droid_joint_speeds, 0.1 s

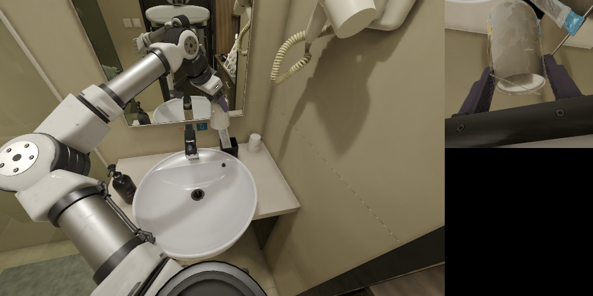R joints -51 106 69 95 66 79 9, 780 -85 378, 26 -43 -87, 86 51 0, 61. Torso joints 650. Base. Camera 253 -13 649, 74 -12 -67, -16 -99 0

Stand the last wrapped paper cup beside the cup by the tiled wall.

[0.63, 0.12, 0.22, -0.46, 0.11, -0.08, -0.12, 0.47, 0.000, 0.000, 0.000, 0.00]
